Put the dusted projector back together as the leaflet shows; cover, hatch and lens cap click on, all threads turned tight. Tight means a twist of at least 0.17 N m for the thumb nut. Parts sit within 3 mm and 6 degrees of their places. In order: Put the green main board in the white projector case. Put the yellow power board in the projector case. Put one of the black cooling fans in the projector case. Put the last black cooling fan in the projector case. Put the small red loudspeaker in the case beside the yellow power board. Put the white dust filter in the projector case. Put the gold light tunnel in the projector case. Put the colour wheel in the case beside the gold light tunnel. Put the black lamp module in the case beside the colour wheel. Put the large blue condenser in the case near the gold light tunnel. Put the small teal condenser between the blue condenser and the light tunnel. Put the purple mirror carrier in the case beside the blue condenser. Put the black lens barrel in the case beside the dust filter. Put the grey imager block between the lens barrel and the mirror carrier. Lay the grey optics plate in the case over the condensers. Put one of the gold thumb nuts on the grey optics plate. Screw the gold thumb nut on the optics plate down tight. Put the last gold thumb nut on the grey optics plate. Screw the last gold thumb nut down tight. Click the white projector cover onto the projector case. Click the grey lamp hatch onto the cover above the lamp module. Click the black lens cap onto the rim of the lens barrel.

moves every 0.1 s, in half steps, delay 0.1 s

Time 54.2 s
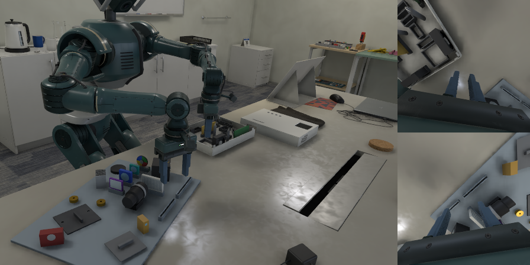C523 R492617444500600500423500436064e416560446 L516614518500600500505500400023e507554593

L500500500 B501497494
R500500500 B501491481
B502483464
B503476449
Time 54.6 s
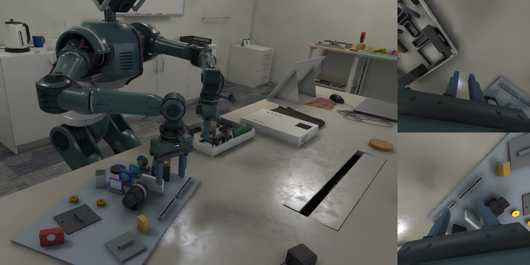C523 R488617440500600500421500439064e414560444 L514614513500600500502500400023e507554590

B503470439
B503467433
B503465430
B503467432
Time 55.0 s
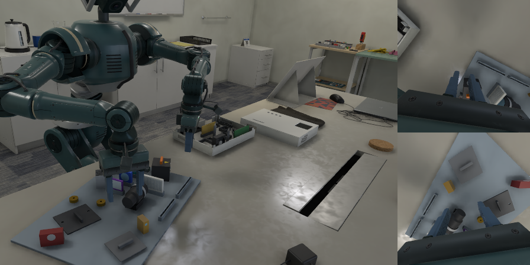C523 R458617416500600500411500454064e388560434 L497614483500600500484500401023e505554562

B503470437
B502475448
B502481461
B501489476
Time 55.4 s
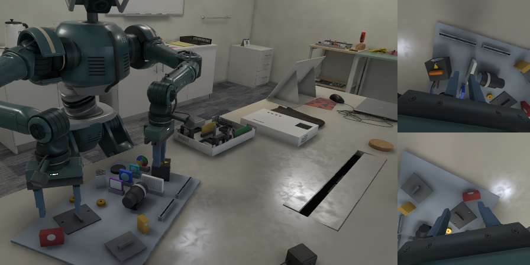C523 R426617398501600500405501470064e359560428 L476614457500600500467500405023e497554533

hold
hold
hold
hold
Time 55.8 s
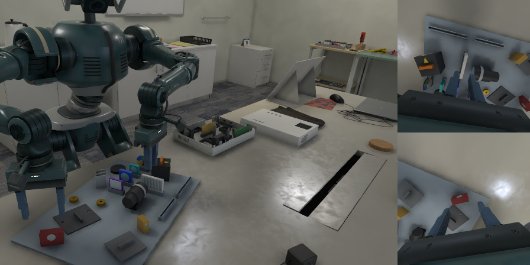C523 R421617396500600500404500473064e352560428 L473614454500600500465500406023e494554526

hold
hold
L505502503500498500500
L512504503
L510504502500498500500
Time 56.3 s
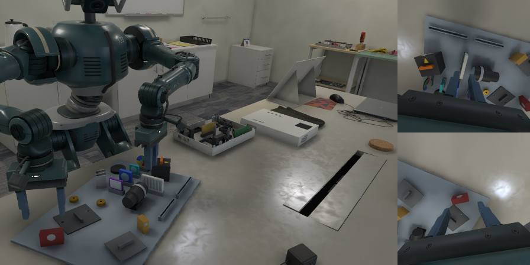C523 R421617396500600500404500473064e352560428 L473614454500600500465500406023e494554527

hold
L500500500
hold
L500504500
L498528499500502500500
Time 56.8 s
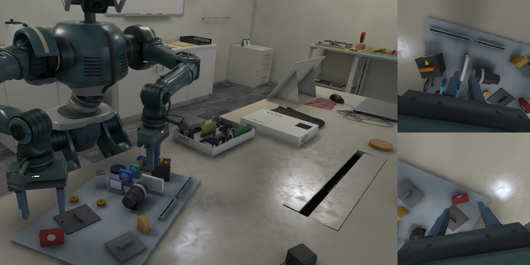C523 R421617396500600500404500473064e352560428 L474615455500600500466500406023e495554527

L497554496501502498500
L499562497501502498500
L500554500
L499532502
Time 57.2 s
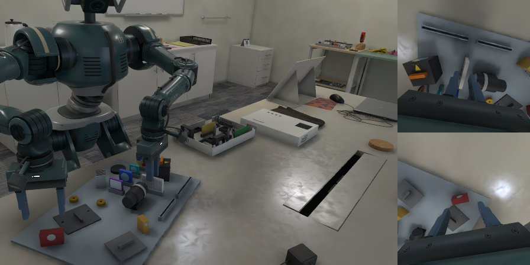C523 R421617396500600500404500473064e352560428 L474625454501600500465501406023e493559526

hold
hold
L500500500500500500496
hold
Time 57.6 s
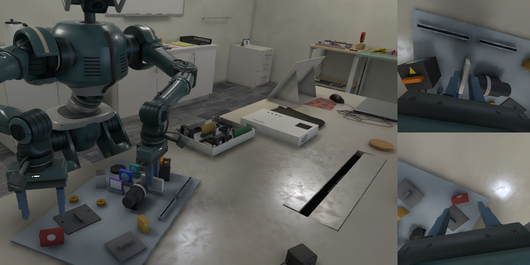C523 R421617396500600500404500473064e352560428 L474627454501600500465500406023e493561527

L500500500500500500496
hold
L500500500500500500496
hold
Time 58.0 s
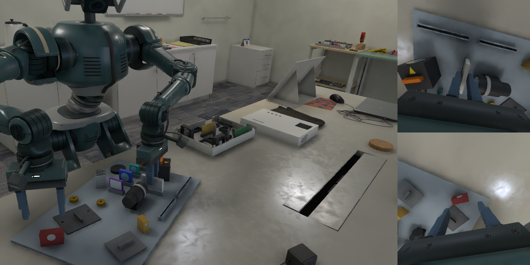C523 R421617396500600500404500473064e352560428 L474627454501600500465500406011e493561527

L500500500500500500497
hold
L500500500500500500497
hold
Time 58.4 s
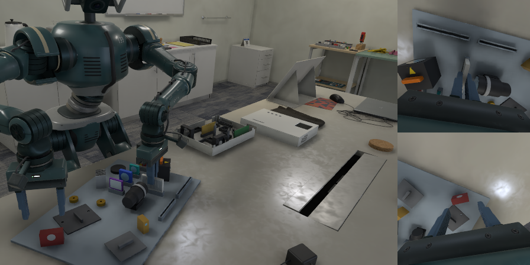C523 R421617396500600500404500473064e352560428 L474627454501600500465500406007e493561527

hold
hold
R509516500500498500500 L500484500
R516530499 L500464500
R514526498500498500500 L500430500e509458500
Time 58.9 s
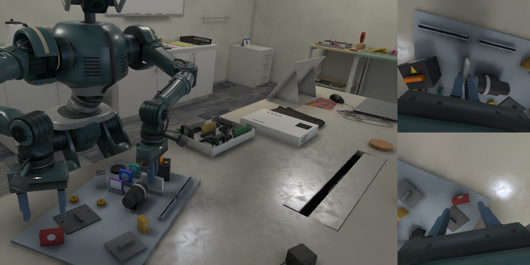C523 R422619396500600500404500472064e353561428 L474625454501600500465500406007e493561527

R505510498 L505404504500502500500e515442505
L523406526500510500500
L547432555502520501500
L565466577501528503500
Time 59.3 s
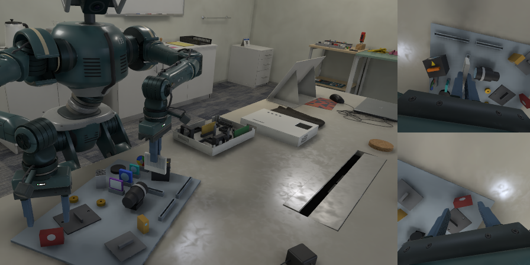C523 R423622396500600500404500472064e354563427 L477608458501600500460500408007e497551529

L573490589499532502500
L576502593500534500500
L576506593502534501500e560500592
L576512593502534501500e552498595
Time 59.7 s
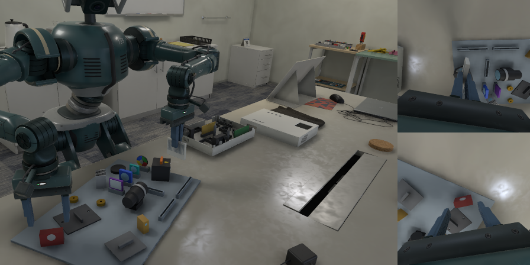C523 R423621396501600500404500471064e354563427 L492605476500600499440500420007e513550546

L575516590502534501500
L577518591502534501500
L575516590500532500500
L577516591500532500500
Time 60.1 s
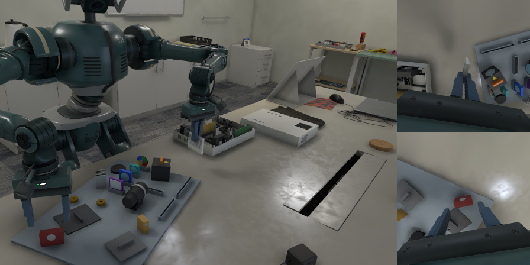C523 R423622396501600500404500471064e354562427 L508609495500600500423500437007e522551567

L573516589500532500500e514500597
L564514576502528501500
L548508558502522501500
L527504532501512498500
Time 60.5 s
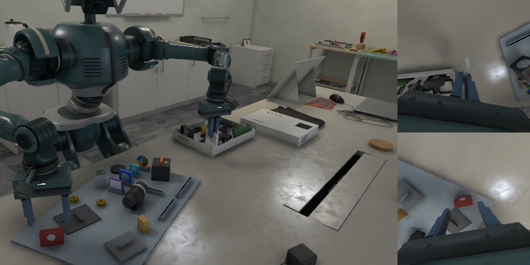C523 R423622396500600500404500471064e354563427 L522612513499600500411499454007e525552587

L510502511501504498500
hold
hold
R502522501
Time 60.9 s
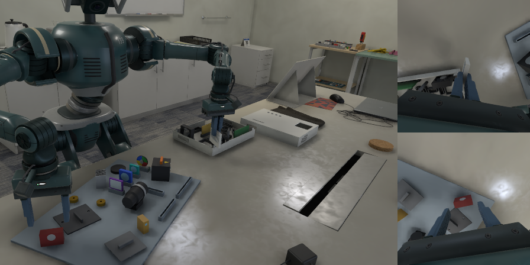C523 R423621396501600500404500472064e354562427 L524612515500600500409500458007e525552591

R503544499499500502500
R501554498
R500548500
R499530502
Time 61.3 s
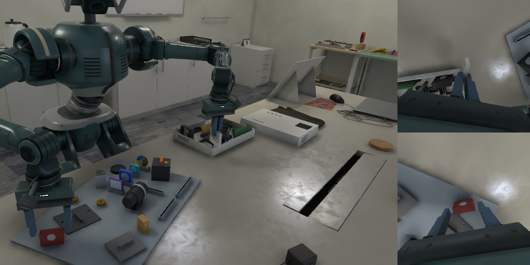C523 R424630396500600499404499471064e356565427 L524612515500600500409500458007e525552591

R500512500
hold
R500500500498500499496
hold
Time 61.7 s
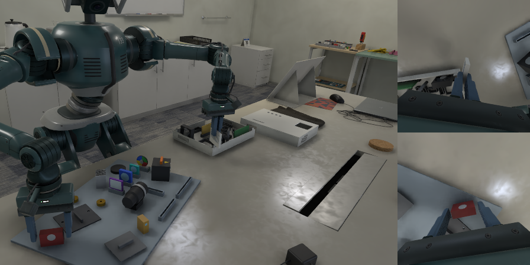C523 R424633396500600499404499471064e356566428 L524612515500600500409500457007e525552591

R500500500500500500496
hold
R500500500500500500496
hold
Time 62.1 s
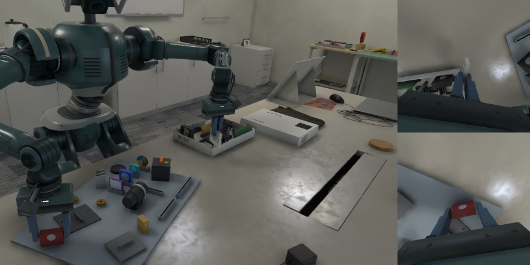C523 R424633396500600499404500471053e356566428 L524612515500600500409500457007e525552591

R500498500500500500496
hold
R500500500500500500496
hold
R500500500500500500496
hold
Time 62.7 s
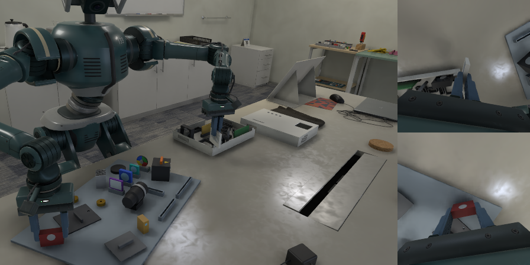C523 R424632396500600499404499471049e356566428 L524612515500600500409500457007e525552591

hold
R500464500 L523480526
R506434507 L549462556
R527432546500498500500 L569464579
R549456589 L573484585e491492575
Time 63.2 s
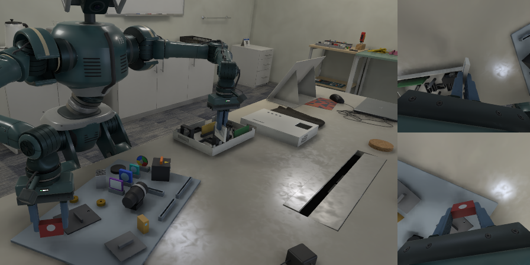C523 R425624397500600499404500471049e355564427 L531607523500600500409500457007e525551596

R561470610502496501500 L567496578e489494566
R564472614502496501500 L554498563500500500500e490496549
R564472614502496501500 L530498534e494500526
R565472612500496500500 Le500500509
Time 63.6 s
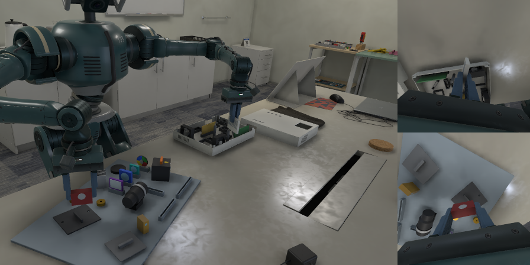C523 R437617420500600499405500469049e360563426 L543606537500600500409500458007e522549609

R564478614500496500500 L500500500
R564484614502496501500
R566486615503496499500
R567488616503496499500
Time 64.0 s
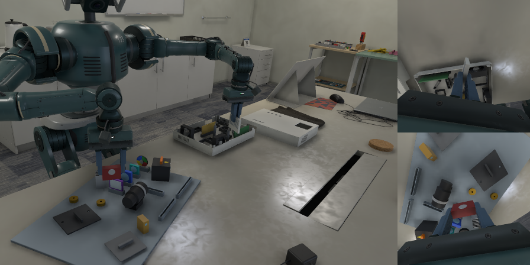C523 R450613444500600499406499466049e375565426 L544606538500600500409500458007e522549610

R566490617500496500500
R565492616500496500500e606506528
R566494615500496500500e608504538
R566496613503496499500e606504547
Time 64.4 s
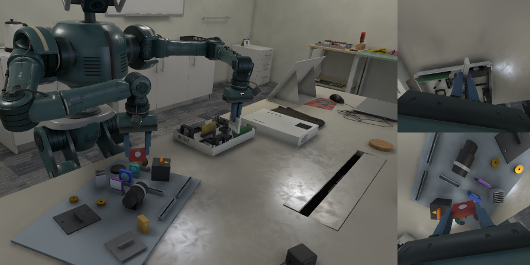C523 R464611468500600499407499464049e397567430 L544606538500600500409500458007e522550610

R566500615503496499500e603504557
R566500615501496498500
R566500615501496498500
R564500614501496498500
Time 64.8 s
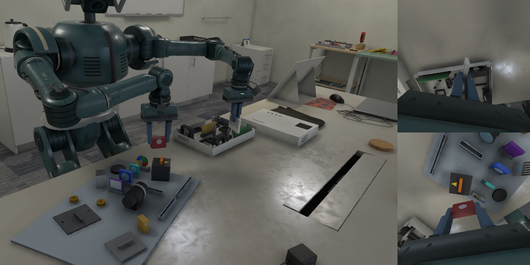C523 R477610493500600500408500461049e418568442 L544606538500600500409500458007e522550610

R554500596500496500500
R542500575500496500500
R524500542
hold
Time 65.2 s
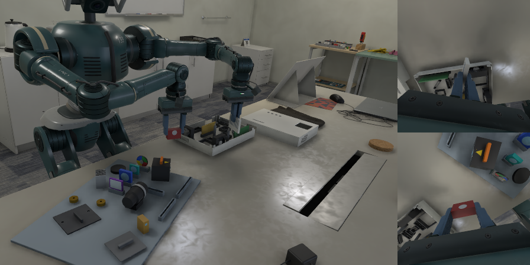C523 R488611511500600499409499458049e434567458 L544606538500600500409500458007e522550610

hold
hold
hold
hold
B500502504
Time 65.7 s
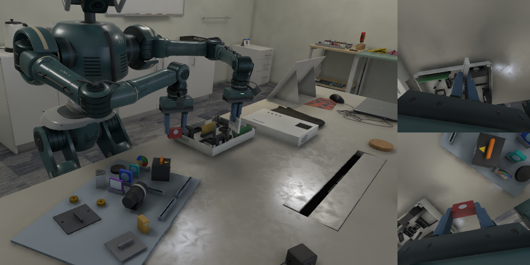C523 R488611512500600500409500458049e435567459 L544606538500600500409500458007e522550610

B499507514
B497514529
B496522544
B494528557
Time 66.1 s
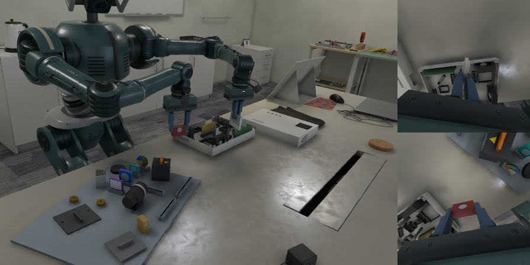C523 R492611520500600500411500453049e440567463 L546606549500600500412500453007e521550617

B493532565
B493533569
B493533570
B493532567
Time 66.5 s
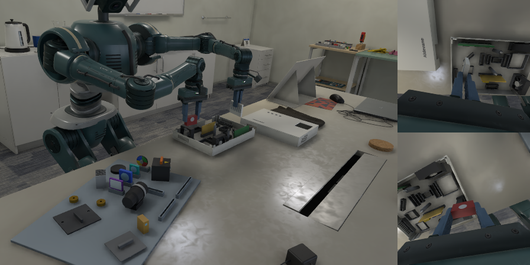C523 R503611550500600500422500438049e461567483 L551606589500600500423500437007e513550649

B494528559
B495523548
B497516535
B498509519
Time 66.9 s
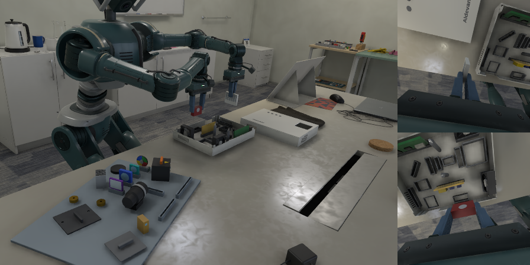C523 R507611577500600499433500426049e478567506 L548606623500600500434500425007e500550679

hold
hold
hold
hold
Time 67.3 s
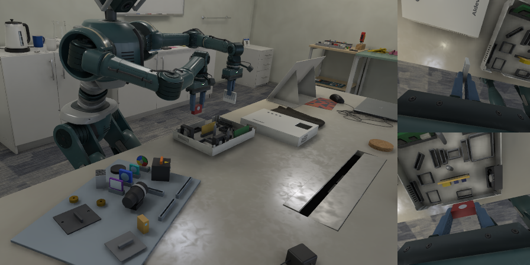C523 R507611580500600500434500424049e481567510 L547606627500600500435500424007e497550684

hold
hold
R500524491500502500500 L500522500
R500544482 L500540500
R501538485500502500500 L500534500
